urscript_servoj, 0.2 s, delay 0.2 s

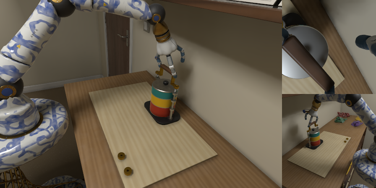R joints -19 39 -41 71 36 52 35, 716 -49 274, 48 -1 -88, 43 -87 24, 110, tips 0 -71 147, 44 26 147, -57 35 147. Torso joints 580. Base. Camera 242 -639 589, 39 74 -54, 90 -44 5
servoj([-0.3260, 0.6744, -0.7139, 1.2426, 0.6356, 0.9130, 0.6163])
rq_move(58)
set_thumb([0.000, -0.071, 0.147])
set_index([0.044, 0.026, 0.147])
set_middle([-0.057, 0.035, 0.147])
set_torso([0.580])
set_base([0.000, 0.000, 0.0000])

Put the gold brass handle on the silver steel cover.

servoj([-0.3325, 0.6751, -0.7061, 1.2916, 0.6441, 0.8617, 0.6072])
rq_move(83)
set_thumb([0.001, -0.065, 0.148])
set_index([0.047, 0.027, 0.147])
set_middle([-0.051, 0.026, 0.148])
set_base([0.000, 0.000, -0.0001])
